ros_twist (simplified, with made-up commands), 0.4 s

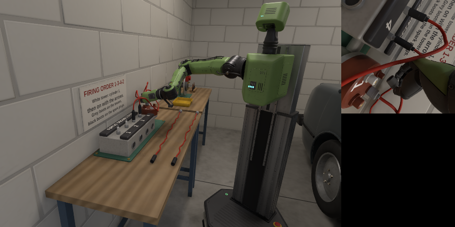R 358 -606 183, -31 -93 -21, 95 -28 -14, 6, tips 14 36 123, 24 61 126, 6 53 126, -10 43 56. Base. Camera 1111 447 516, -65 -69 -32, -74 68 3

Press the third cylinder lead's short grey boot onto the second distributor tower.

twist: {linear: {x: 0.004, y: 0.002, z: 0.000}, angular: {x: -0.27, y: 0.26, z: 0.23}}
gripper: {position: 0.000}
thumb: {thumb_x: 0.002, thumb_y: 0.018, thumb_z: -0.007}
index: {index_x: -0.003, index_y: -0.009, index_z: -0.003}
middle: {middle_x: -0.001, middle_y: -0.008, middle_z: -0.004}
ring: {ring_x: 0.000, ring_y: 0.000, ring_z: 0.000}
cmd_vel: {linear: {x: 0.000, y: 0.000}, angular: {z: 0.000}}
